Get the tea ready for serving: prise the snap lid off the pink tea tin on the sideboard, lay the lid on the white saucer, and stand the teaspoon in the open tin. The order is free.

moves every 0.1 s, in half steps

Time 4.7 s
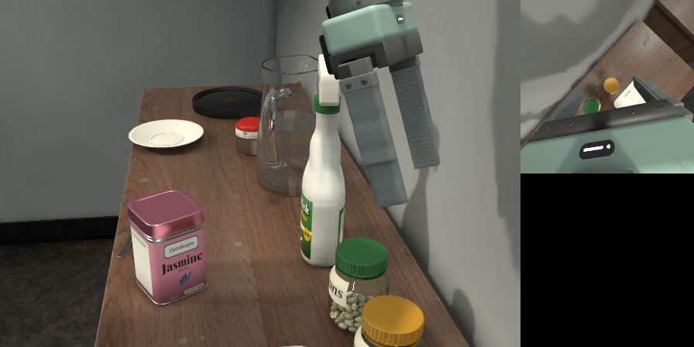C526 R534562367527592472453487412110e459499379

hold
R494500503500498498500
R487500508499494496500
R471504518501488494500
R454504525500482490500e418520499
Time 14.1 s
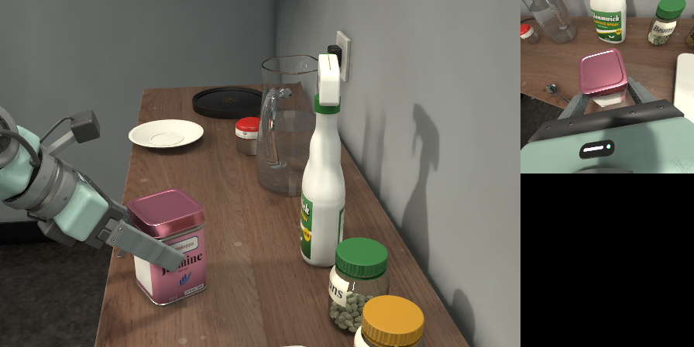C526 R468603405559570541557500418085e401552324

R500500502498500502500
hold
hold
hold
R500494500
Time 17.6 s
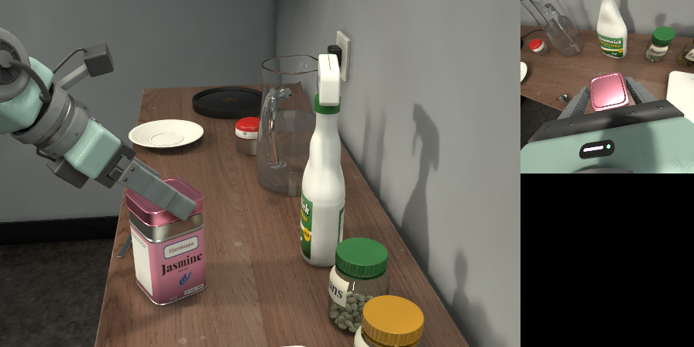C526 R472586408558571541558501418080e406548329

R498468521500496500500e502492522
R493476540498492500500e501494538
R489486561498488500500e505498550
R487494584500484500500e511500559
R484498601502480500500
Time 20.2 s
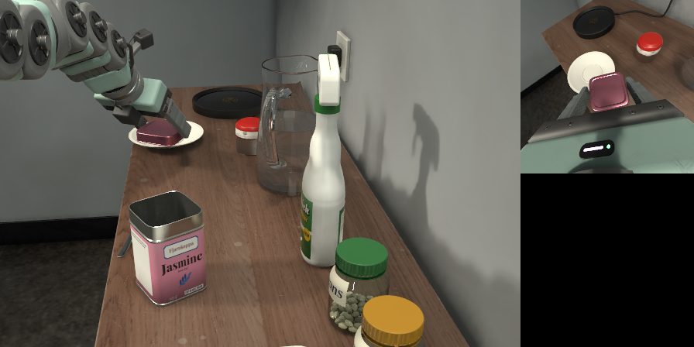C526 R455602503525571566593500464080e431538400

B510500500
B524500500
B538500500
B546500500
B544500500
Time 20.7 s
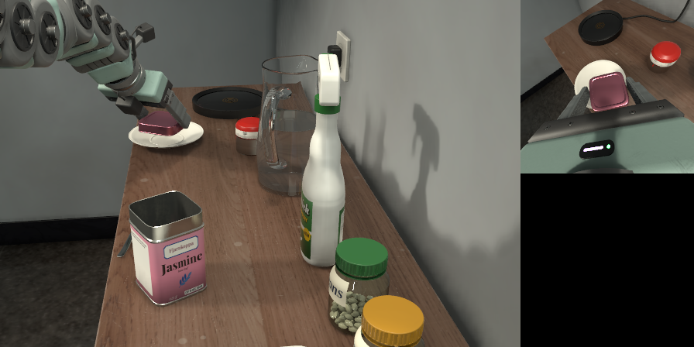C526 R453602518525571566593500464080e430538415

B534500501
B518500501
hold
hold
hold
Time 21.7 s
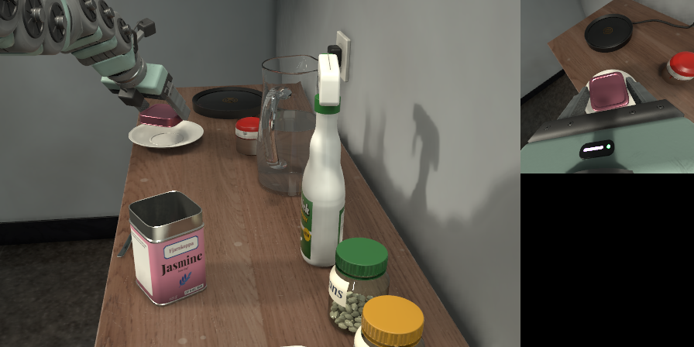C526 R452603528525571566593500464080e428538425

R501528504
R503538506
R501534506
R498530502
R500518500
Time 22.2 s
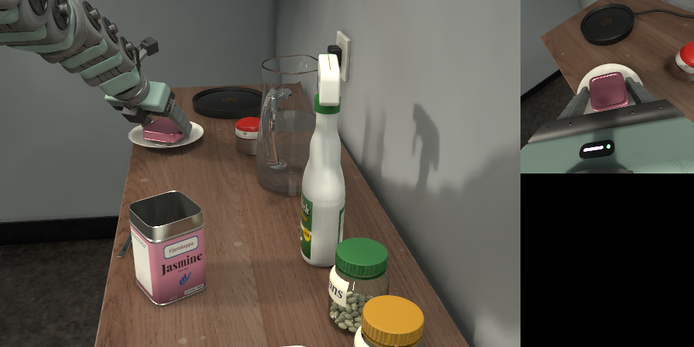C526 R452612529525570566593500464080e428536430

R500506502500500500513
R501506496
hold
hold
hold
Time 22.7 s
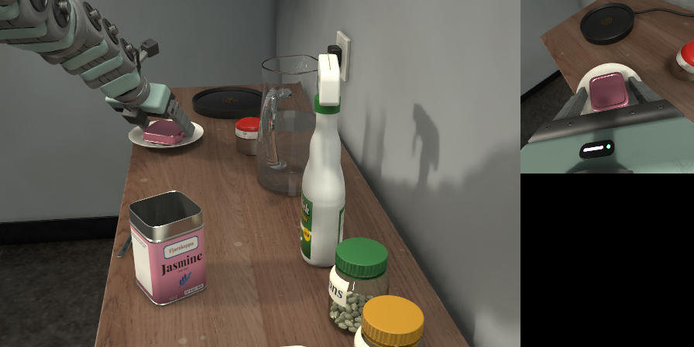C526 R453612529525571566593500464094e428536430

hold
hold
hold
R500492498
R499480496
R498466488500504502500
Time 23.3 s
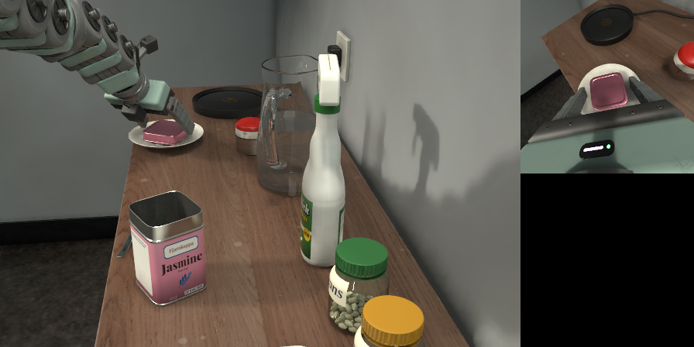C526 R453610528525571566593500464093e428537428

R496456480501510504500
R497460464504522509500
R504466453504536513500
R507482440505548517500
R508494433506558521500
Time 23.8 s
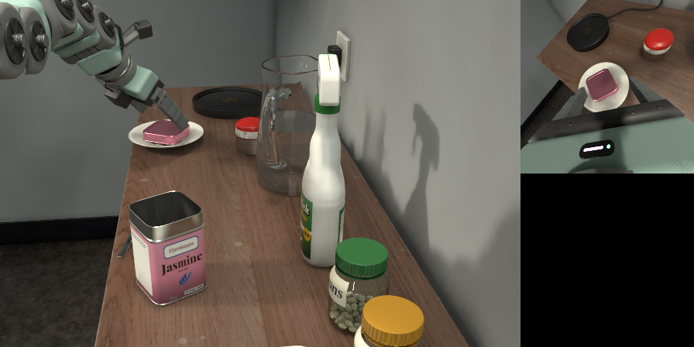C526 R453601515534573559578513439093e424542418

R509504425506562523500
R508504423507564525460
R508502423506566523460
R506504420504566524460
R505504418504564524500
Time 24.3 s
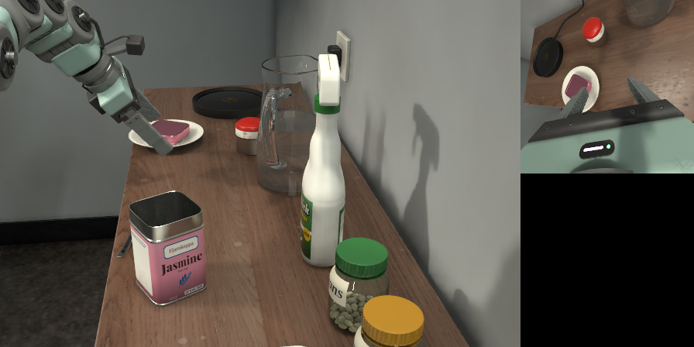C526 R455602494546580540528530409084e418544410

R505504418504564524460
R501506418504566524460
R501502418504566522466
R499504417502566522500e481488495
R497506417502566524500
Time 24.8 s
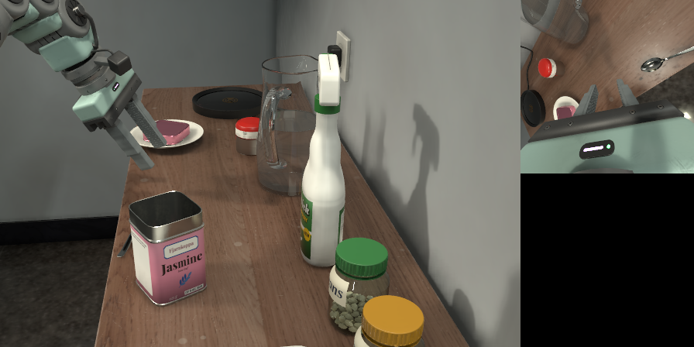C526 R455603472544588518466534412039e414543406

R497504419504566524500
R497506419502564522500
R494504422502564524500e495486495
R495502426502564524500e483476497
R492506422500566524500e478468500
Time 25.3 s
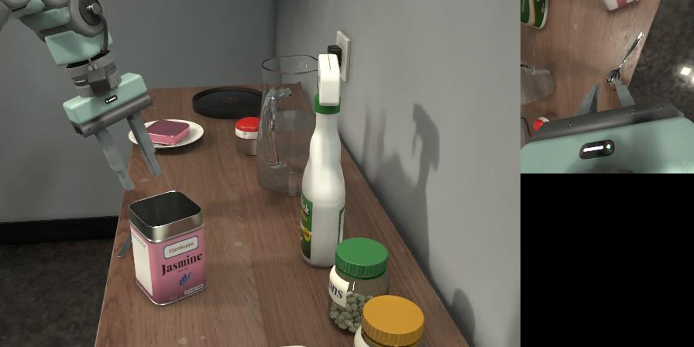C526 R454605451528596500418524448036e411540402

R492504424502566522500e478460502
R493500428502564522500e484454503
R492500432502562524500e495450505
R493502440502558522500e503458504
R493500448501550518500
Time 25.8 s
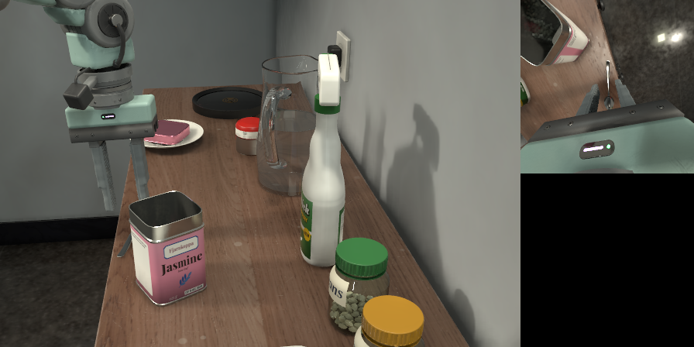C526 R452605433505600494400505501036e408529401

R496498464500534512500
R496500476499522508500
hold
hold
R500500500498500500500
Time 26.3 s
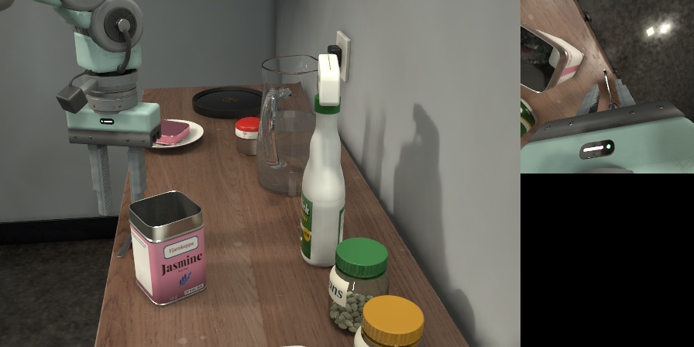C526 R451605429499600493401500515036e409528400

hold
hold
R501508496500500500485
R501518492498500500500
R497532484496500501500
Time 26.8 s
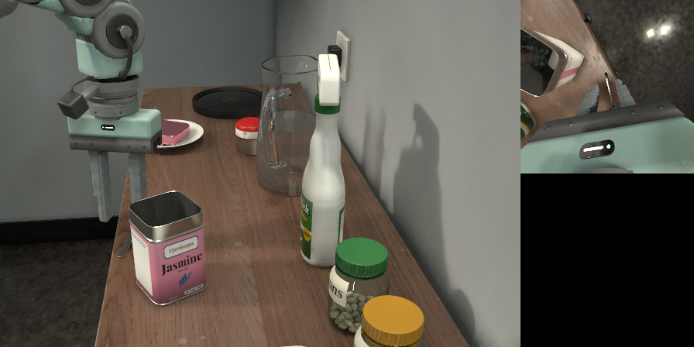C526 R451608428499600492401500515036e410529400

R496540480494500501500
R496540480494500501500
R497534486496500501500
R499528492
R502520498
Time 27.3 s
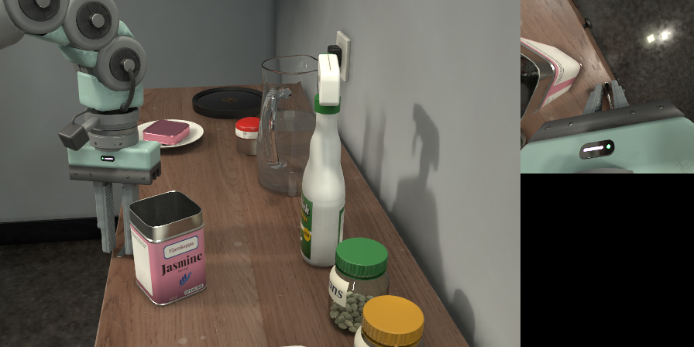C526 R451617424498599487401500515021e411535398

R502512502
R500508502
hold
R500504500500500500479
hold
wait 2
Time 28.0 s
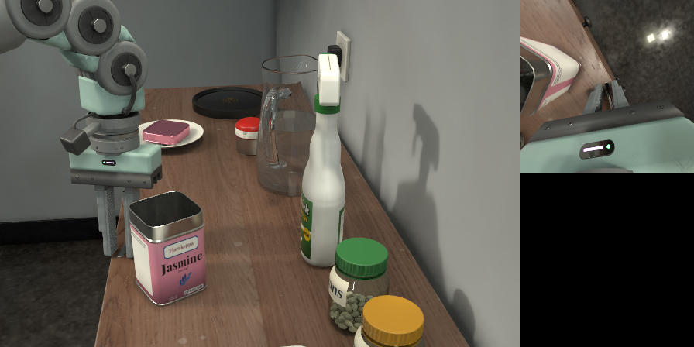C526 R451618424498599488401500515017e411535398

hold
hold
hold
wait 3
R498498500
R498490498
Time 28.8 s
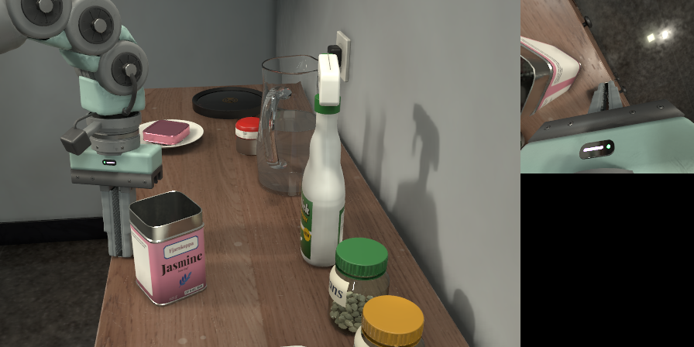C526 R451618424498599488401500515008e411535398

R500476500500498498500e491484506
R500466500497494496500e485480507
R500462500494488491500e479484506
R502464498494480487500e469486499
R501466496491470481500e457482500
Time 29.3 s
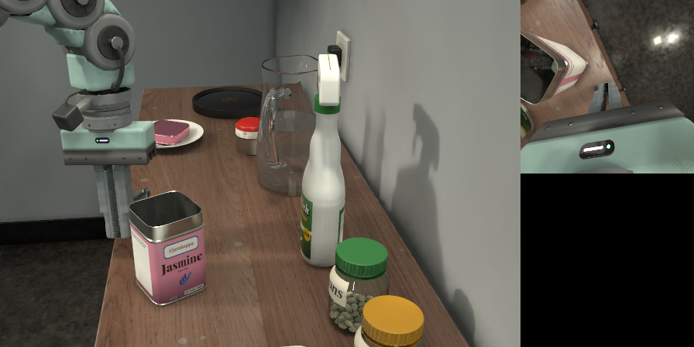C526 R451610424505599486400506506008e406531398

R501470494488466478500e448484495
R501470496487462476500e449494487
R505470493485462476500
R505468493485462476500
R504466491485462476500
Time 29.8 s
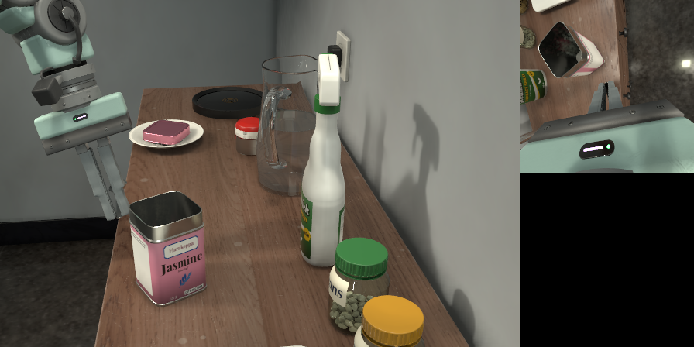C526 R452601422531593481407525472008e394530394

R504466489485460476500
R506464489486460478500
R508462488484462479500
R508460488484462479500
R508460486482462481500e468504459
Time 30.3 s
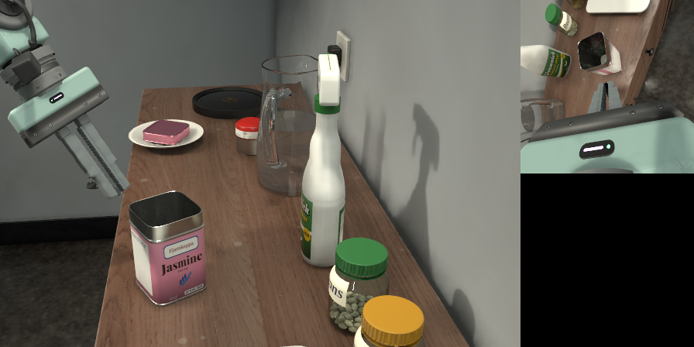C526 R454591420555582485430535437008e384532384

R511458484480462481500e472502456
R513456483480462479500e477506453
R515454481480464479500
R516456479478464482500
R518454476476464482500
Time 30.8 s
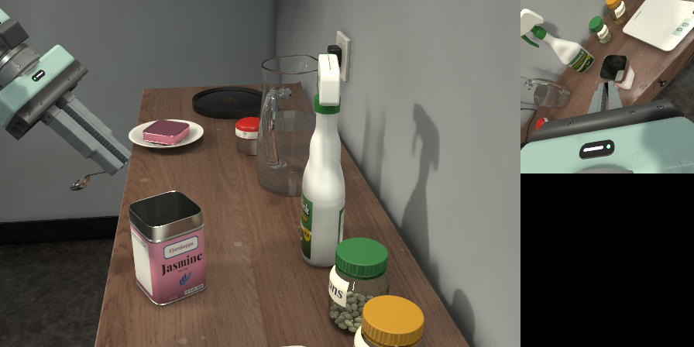C526 R457579415571570494463530412008e379533371

R518454476476464482500
R520452476476464482500
R520452476474464480500
R520452476474466480500
R519456480477470484500
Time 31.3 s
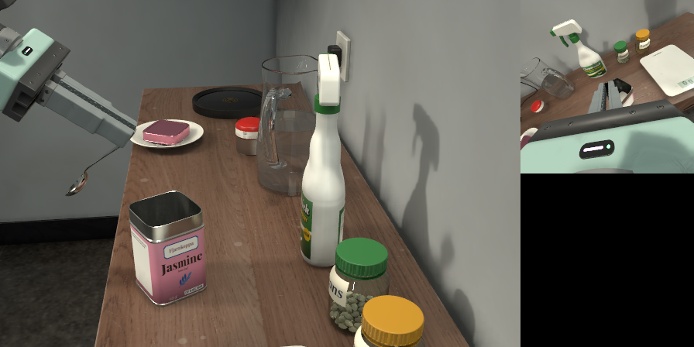C526 R462566409582557505498512401008e378532356

R513464483481474485500
R510474488486482488500
R507484493491488494500
R502492500
hold
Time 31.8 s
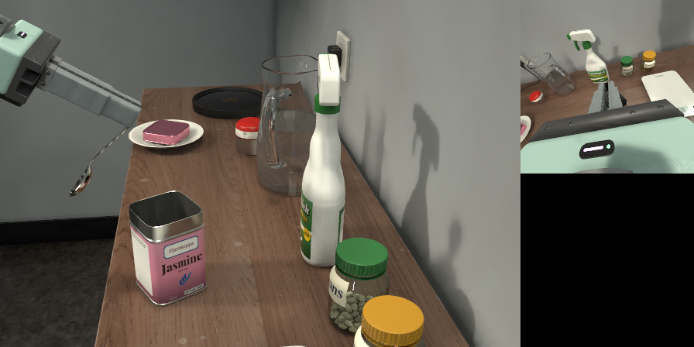C526 R465560406585552512514500401008e379531348

R500500500500500498500
hold
hold
R500500500
R502500500
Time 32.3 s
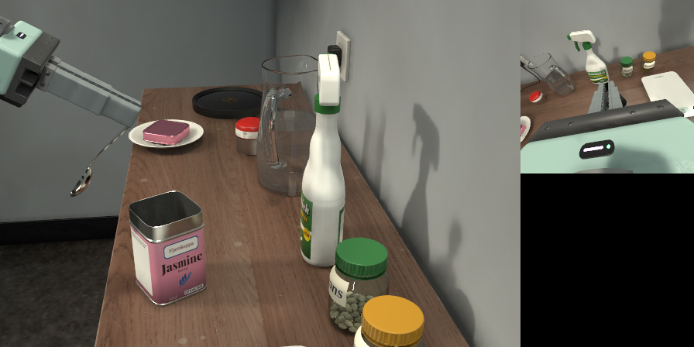C526 R465560406585551512514500401008e379532348

R508498501501500496500
R519494503502500489500
R535490504502500479500
R548486507503500471500
R556488506504500469500
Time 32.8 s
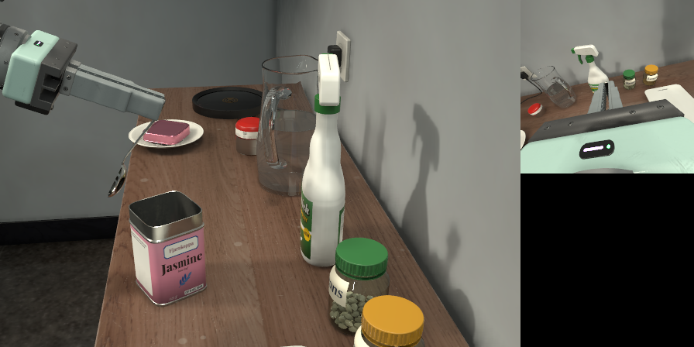C526 R473558407593535512513500401008e384540347

R554490508506498468500
R542508505504498475500
R527530501503498483500
R508554501501498492500
R498568500
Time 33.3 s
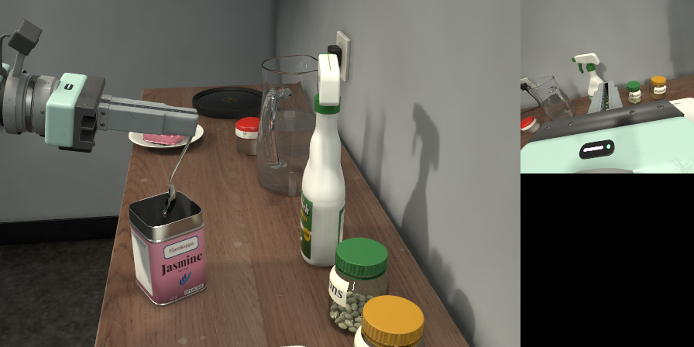C526 R481565408598518514514500401008e395553344

R490576502500500502500
R488574500
R483572497
R485562497
R489550498e494510503
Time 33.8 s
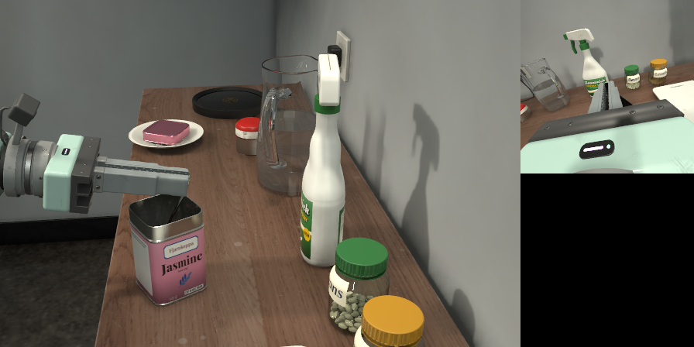C526 R478583407598517513514500401008e398560344

R494534501
R496522501
R500510500500500502512
hold
R500500500
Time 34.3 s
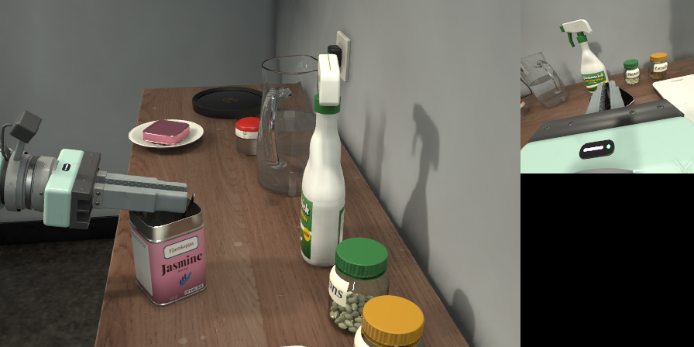C526 R477587407597519513513500401017e398561344

hold
hold
hold
R498496500
R496492499
R489484498
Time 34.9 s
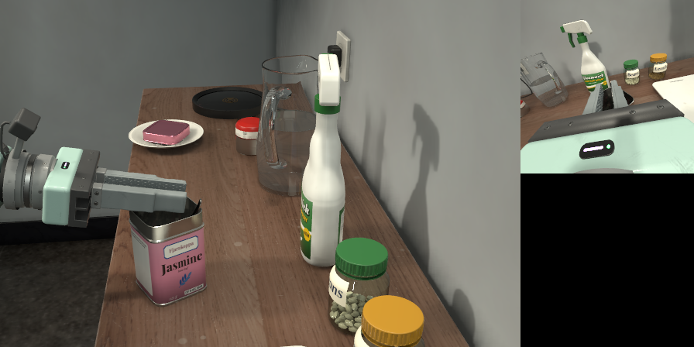C526 R477587407597519513514500401020e397561344

R484474499498500502540
R475462498499500506540
R469454498498500513540
R462444495497500519540
R458440495498500523540
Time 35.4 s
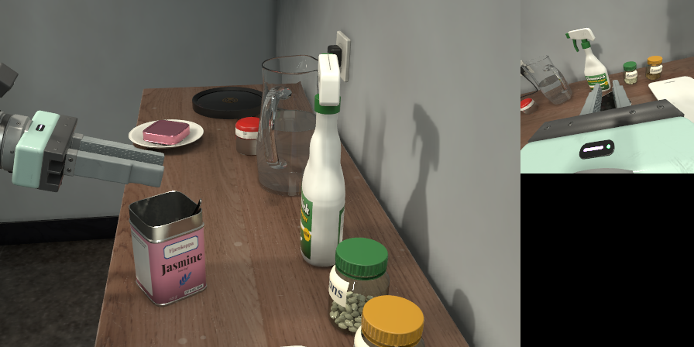C526 R469576407595529514514500401031e389551342

R462444495498500523540
R466452494495502519540e455434510
R475466496497502515540
R482478499498500509540
R494488499500500502533
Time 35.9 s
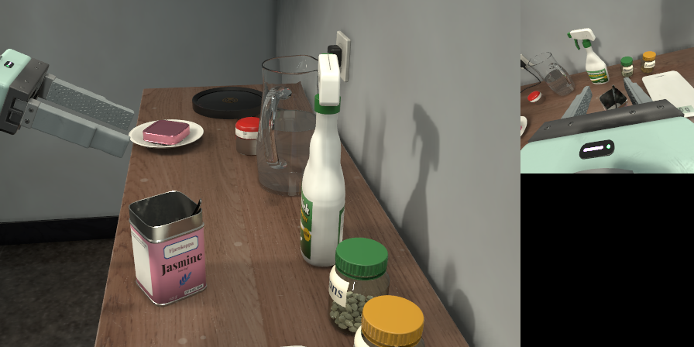C526 R462565405588545513514500401076e379536344

hold
hold
hold
hold
hold
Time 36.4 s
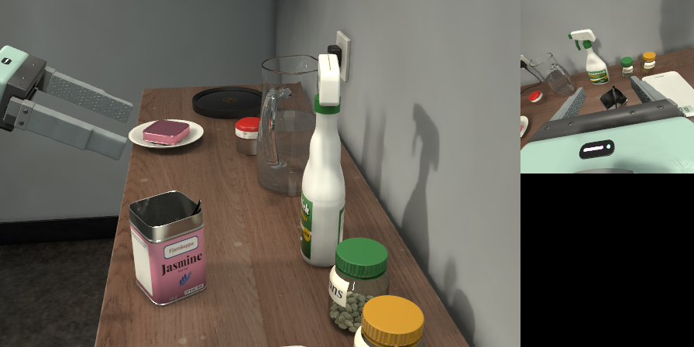C526 R462565405589545513514500401100e379536343

hold
hold
hold
hold
hold
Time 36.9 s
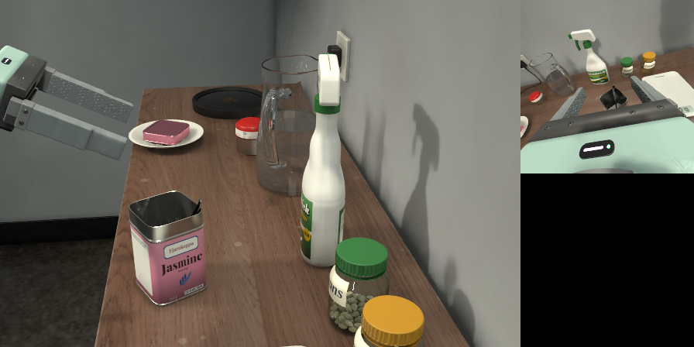C526 R462565405589544513514500401100e379536343

done
